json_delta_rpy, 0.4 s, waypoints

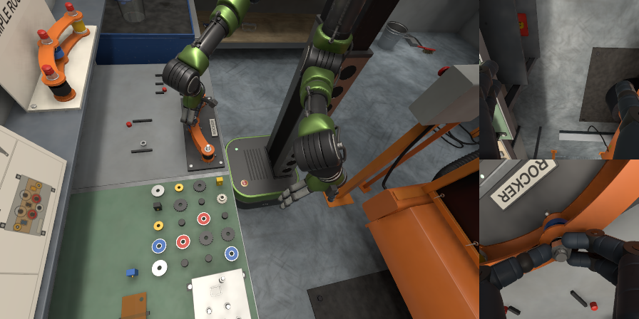R 444 160 65, 4 5 -100, 49 87 6, 10, tips 0 -15 128, 12 11 129, -12 14 130. L 161 540 130, 3 8 -100, -100 7 -2, 126, tips 0 75 145, 12 -74 147, -12 -74 147. Base. Camera 466 720 702, -21 -50 -84, -97 20 12

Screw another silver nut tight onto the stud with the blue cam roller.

{"right": {"position": {"x": 0.4, "y": -0.1, "z": 0.0}, "rotation": {"roll": -0.4, "pitch": 0.6, "yaw": -57.7}, "grip": 0.00, "thumb": {"thumb_x": 0.0, "thumb_y": 6.5, "thumb_z": -3.0}, "index": {"index_x": 0.0, "index_y": -3.0, "index_z": -1.3}, "middle": {"middle_x": 0.0, "middle_y": -7.0, "middle_z": -3.2}}, "left": {"position": {"x": 0.3, "y": 0.0, "z": 0.1}, "rotation": {"roll": 0.0, "pitch": -0.5, "yaw": -0.3}}, "base": {"forward": 0.1, "left": -0.4, "turn_left": 0.0}}
